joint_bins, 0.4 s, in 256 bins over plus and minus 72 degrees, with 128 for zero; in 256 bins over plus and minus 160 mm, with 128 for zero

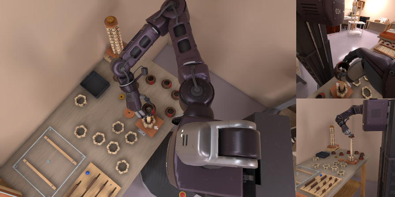R joints 82 79 -103 132 -54 68 140, 210 -177 280, -58 -1 -81, 0 100 -1, 35, tips 13 16 104, 19 64 105, 6 64 105, -8 35 47, -18 35 43. Torso joints 759. Base. Camera 177 49 1083, 5 -31 -95, -99 -14 0

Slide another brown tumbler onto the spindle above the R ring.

131 126 119 126 126 124 124 65 128 128 128 128 128 128 128 128 128 128 128 128 128 128 128 127 128 128 128
